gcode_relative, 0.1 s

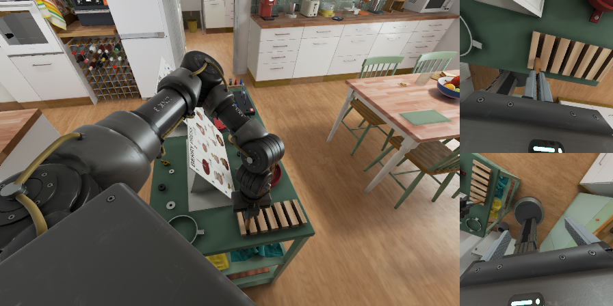R 322 -216 494, 0 0 -100, 0 -100 0, 110. L 389 190 118, 0 0 -100, 73 -68 0, 5. Base. Head 38 46. Camera 114 50 735, 54 43 -72, 62 -78 0

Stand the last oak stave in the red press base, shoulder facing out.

T2 G91 G1 X0.5 Y-0.1 Z17.7 A-0.1 B-0.1 C-5.0 S0.0
